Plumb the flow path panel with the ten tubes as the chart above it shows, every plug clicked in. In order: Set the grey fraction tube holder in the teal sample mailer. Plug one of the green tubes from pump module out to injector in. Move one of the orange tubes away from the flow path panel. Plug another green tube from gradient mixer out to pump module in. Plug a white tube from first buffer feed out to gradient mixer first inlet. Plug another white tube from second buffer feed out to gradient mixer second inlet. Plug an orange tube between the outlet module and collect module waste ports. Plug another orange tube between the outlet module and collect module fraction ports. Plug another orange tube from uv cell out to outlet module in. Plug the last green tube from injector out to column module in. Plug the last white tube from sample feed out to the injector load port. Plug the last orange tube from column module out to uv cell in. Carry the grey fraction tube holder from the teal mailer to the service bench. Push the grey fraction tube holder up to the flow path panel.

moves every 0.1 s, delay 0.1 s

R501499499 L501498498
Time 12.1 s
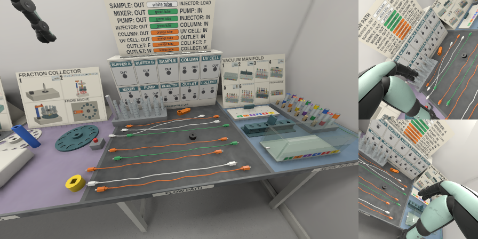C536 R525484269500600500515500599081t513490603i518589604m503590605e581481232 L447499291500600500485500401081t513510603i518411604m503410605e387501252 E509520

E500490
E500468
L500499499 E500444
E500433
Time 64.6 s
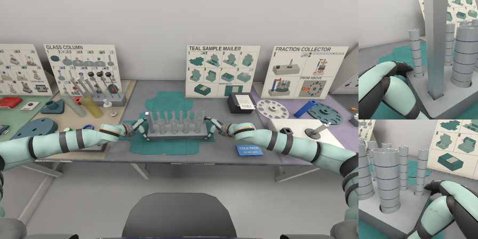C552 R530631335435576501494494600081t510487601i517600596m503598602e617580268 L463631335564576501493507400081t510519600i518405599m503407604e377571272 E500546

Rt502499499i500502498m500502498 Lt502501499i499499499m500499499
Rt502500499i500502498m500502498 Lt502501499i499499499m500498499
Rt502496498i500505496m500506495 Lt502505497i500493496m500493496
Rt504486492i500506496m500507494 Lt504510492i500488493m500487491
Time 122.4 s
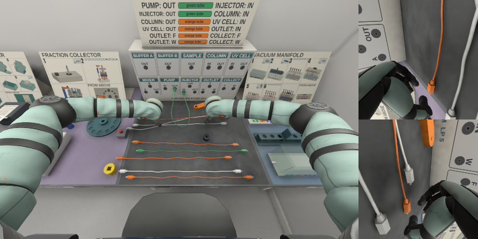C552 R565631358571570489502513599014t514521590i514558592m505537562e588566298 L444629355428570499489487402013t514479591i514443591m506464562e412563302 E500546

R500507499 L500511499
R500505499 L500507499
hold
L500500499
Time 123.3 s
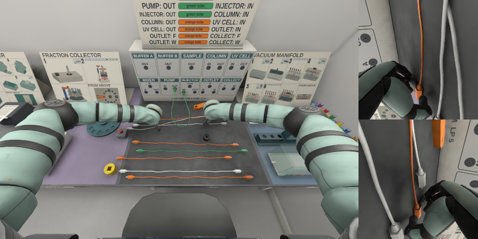C552 R565634358571570489503513599010t514523590i515555591m505537562e588568298 L444634356428570501486487402009t514476591i514445592m506464562e413565302 E500546

Rt500503500i500495500 Li501505500
Rt500502500i500495500 Li501505500
Rt500502500 Lt501499500i501505500
Rt500502500i501495500 Lt500498500i500505500
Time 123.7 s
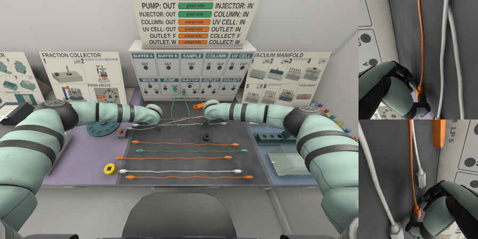C552 R565634358571570489503513599005t515526591i515550592m505537562e588568298 L444634356428570501486487402005t515474591i515450592m506464562e413564302 E500546

Rt500499500i500499500 Lt500501499i500501499
Rt500502498i501497498m500500498 Lt500498498i500503498m500500499
Rt501506497i501495497m500500497 Lt501495497i501505497m500500497
Rt501507497i501494497 Lt501496498i501504498
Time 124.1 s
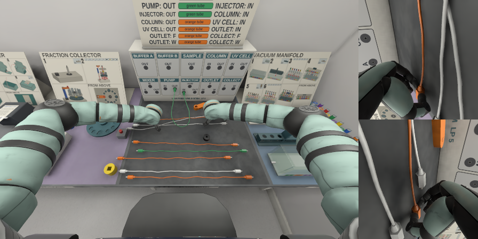C552 R565634358571570489503513599004t515526590i515549591m505537560e588568298 L444634356428570501486487402004t515474590i515451591m506463560e413565302 E500546

Rt501505498i501495498m500500497 Lt500497499i500503499m500500497
Rt500503499i500497499 Lm500500497
Rm500500497
Lm500500497
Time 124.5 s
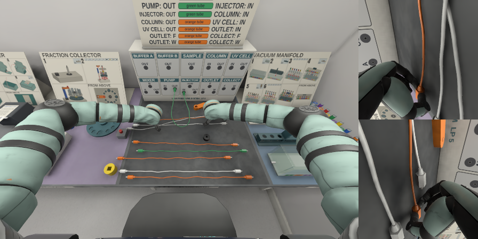C552 R565634358571570489503513599004t515526590i515549591m505537557e588568298 L444634356428570500486487402004t514474590i515451591m506463557e413565302 E500546

Rm500500497
R500498499 L500498499
R500492499 L501492499
R499486499 L501486499
R498484499e500490502 L501484499
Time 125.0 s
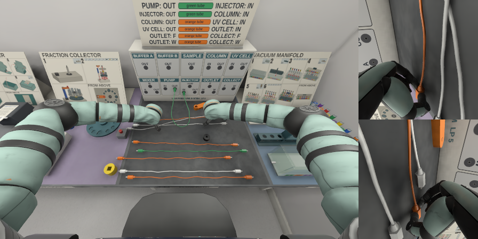C552 R565633358571570489503513599004t515526590i515549591m505537555e588567298 L444632355428570501486487402004t514474590i515451591m506463555e412563302 E500546

R498484499 L501485499
R499490499 L501490498
hold
R500498499
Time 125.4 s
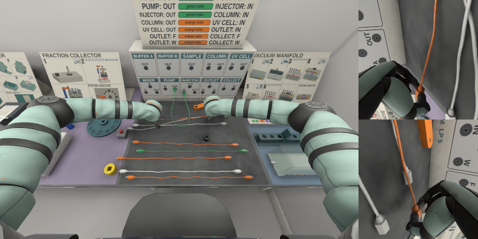C552 R565628358571570489503513599004t515526590i515549591m505537555e589564299 L445628356428570501486487402004t514474590i515451591m506463555e412561302 E500546

hold
R500498498t501505498i501496499m500501500 Lt501495499i501504499m500499500
R502498493t501507497i501494497 L502498494t501493497i501506497m500499499
R505498487m500501499 L504498488i501507497
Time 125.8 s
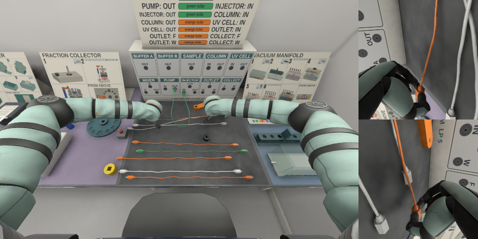C552 R565628357571570489503513599004t515526590i515549591m505537555e590564298 L445628355428570501486487402004t515473590i515451591m506463555e412561302 E500546

R509498479t500508497i501493497 L508499479498500500500t500493497m500500498
R512499471m500500499 L511499471496500500500
R514499467m500500499 L512498467495500500500t500492496i501508496m500500499
R514498466t501510495i502491495 L512498467496500500500t501490495i502509495
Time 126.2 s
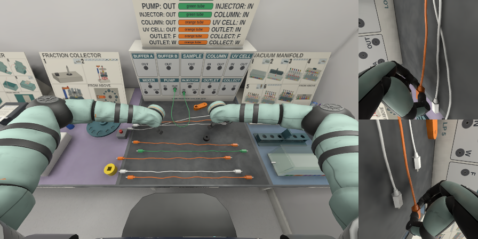C552 R570628346571570490502512599004t515527590i515549592m505538553e598563294 L449628343428570498486482403004t515473590i515451592m506463553e411561302 E500546

R513500467t501511494i502490494 L512500468499500500500t501489494i502510494e507498503
R512502470t501513493i502488493 L511502471501499500500t501487494i502512494
R508506478t501514493i502487493 L507506478503499500500t502486493i503513493
R504510487t501513493i502488493 L503510487504500500500t501487493
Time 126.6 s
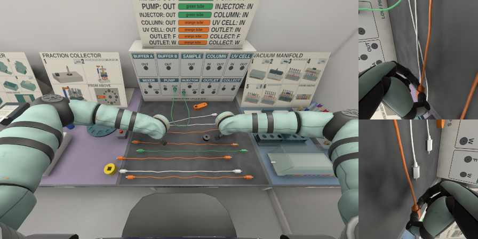C552 R575630333571570489502512599003t515527590i518548592m505538553e605563289 L453630331429570499486484402003t515473591i516452592m506463553e414562303 E500546

R501511493t500508496i499493496m500500499 L501511493503500500500t501492496i500508496m500499499
R499509496t501507497i500494497e497504502 L499509496t501493496i502507496
R499504498 L499505497501500500500i501507496
hold
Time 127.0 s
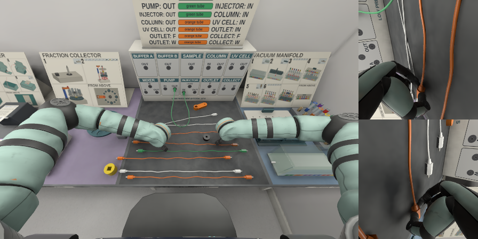C552 R575634331571570489503513599004t515527591i516548592m505538552e605564288 L454634330428570501486487402004t515473590i516452592m506462552e415565303 E500546

L500498499
hold
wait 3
Rt500504498i500496498 Lt500495498i501504498
Rt500501500i500499500 Lt500499500i500501500
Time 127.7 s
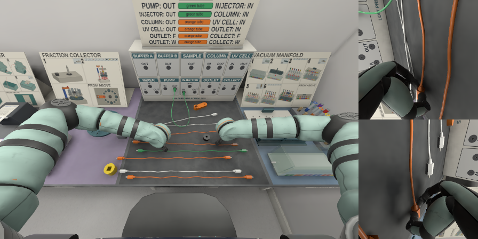C552 R575634332571570489503513599004t515527591i516548592m505538552e605564288 L454634330428570501486487402004t515473590i515452592m506462552e415565303 E500546

Rt500499500i500501500 Lt500501500i500499500
Rt500498500i500502500 Lt500502500i500498500
Rt500498500i500502500 Lt500502500i500498500
Rt500497500i500503500 Lt500503500i500497500
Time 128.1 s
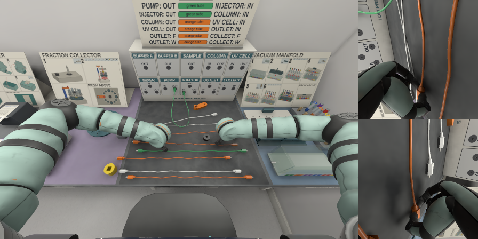C552 R575634332571570489503513599007t515525591i516550592m505538552e605564288 L454634330428570501486487402007t515475591i515450592m506462552e415565303 E500546

Rt499494500i499508500m500499503 Lt500506500i499492500m500501503
Rt499497500m500498506 Lt500504500m500502506
Rm500498506 Lt499501500m500501507
Ri499501500m500500505 Lm500501506
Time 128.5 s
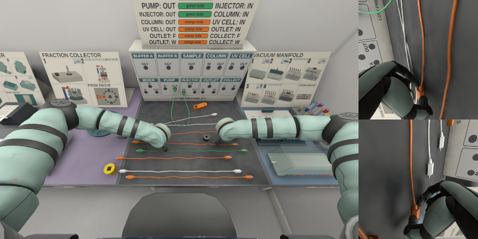C552 R575634332571570489503513599014t514521591i515558592m505536557e605564288 L454634330428570501486487402014t515480591i514442592m506463557e415565303 E500546

Rm500501505 Lm500500504
Lm500500503
hold
hold
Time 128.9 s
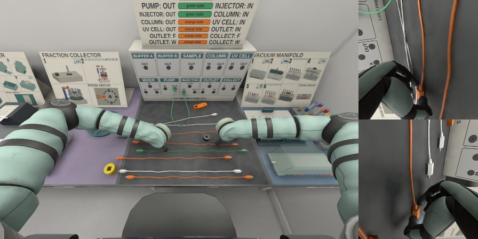C552 R575634332571570489503513599014t514521591i514557592m505537562e605564288 L454634330428570501486487402014t514479591i514442592m506464562e415565303 E500546

R500496498 L499497499
R500491498 L499491499
R500483499 L499483499
R500473499 L499473499
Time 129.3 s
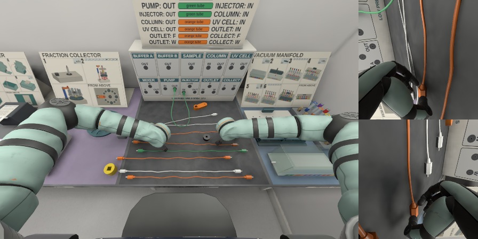C552 R575630331571570489503513599014t514521591i514557592m505537562e606562288 L453630330429570501486487402014t514479591i514442592m506463562e414562303 E500546

R499470499 L500470499
R499476499 L500476498
R499484499 L500484499
R499492499
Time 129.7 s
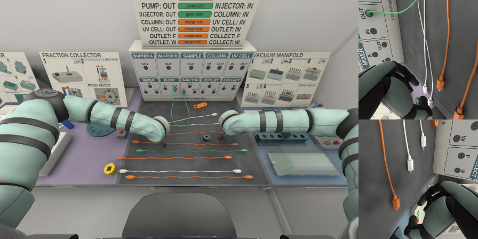C552 R575621331571570489503513599014t514521591i514557592m505537562e607557288 L453620330429570501486487402014t514479591i514442592m506463562e413555304 E500546

L500497499
hold
hold
R501494496 L501494497500499500500
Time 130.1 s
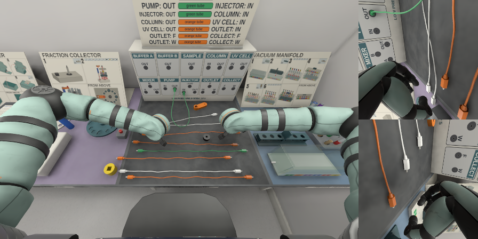C552 R575620331571570489503513599014t514521591i514557592m505537562e607556287 L454620330429570501486487402014t514479591i514442592m506463562e413555304 E500546

R503488493 L503489494500498500500
R506479487 L505480489500497500500
R510475480 L508475484500496500500
R514488472500500500500 L512489477500494500500
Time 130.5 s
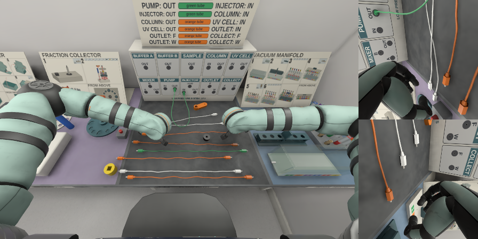C552 R577614327571570489502513599014t514521591i514557592m505537562e612551283 L455614326429570499489487401014t514479591i514442592m506463562e417547305 E500546

R516506468500499500500 L515507473500493500500
R514521473 L512520478500494500500
R510527481 L508526484500496500500e518520503
R505522488 L504522490
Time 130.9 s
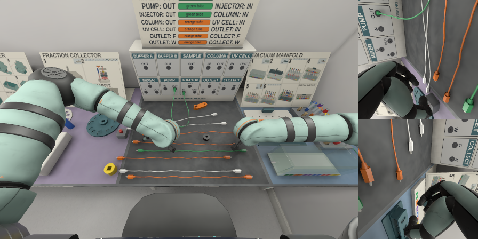C552 R583619316571570490501512599014t514521591i514557592m505537562e617554277 L460619317429570493498487401014t514479591i514442592m506463562e428548308 E500546

R502513492 L501513494500499500500
R500505495 L500505496
hold
R499498499500500501500
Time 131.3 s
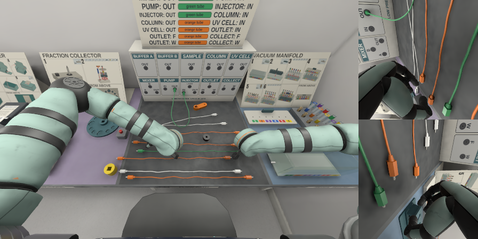C552 R585625313571570490502513599014t514521591i514557592m505537562e618556276 L462624315429570492499487401014t514479591i514442592m506463562e430551308 E500546

L499499499
hold
hold
hold
hold
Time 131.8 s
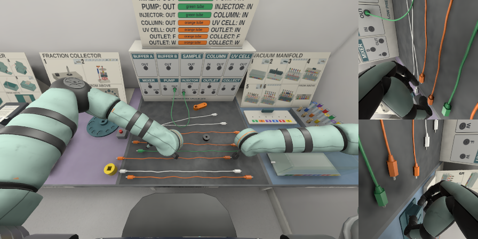C552 R585625313570571490501513599014t514521591i514557592m505537562e618556276 L462625315429570492499487401014t514479591i514442592m506463562e430551308 E500546

R498498500 L498499499
hold
R499498499
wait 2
B497503500
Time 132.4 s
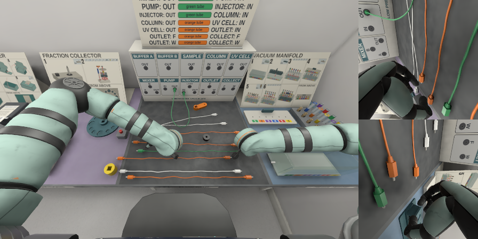C552 R584624313570571490501513599014t514521591i514557592m505537562e618556276 L461625315429570492499487401014t514479591i514442592m506463562e430551308 E500546

B490512500
L498498498 B483521499
B481524499
B486517500
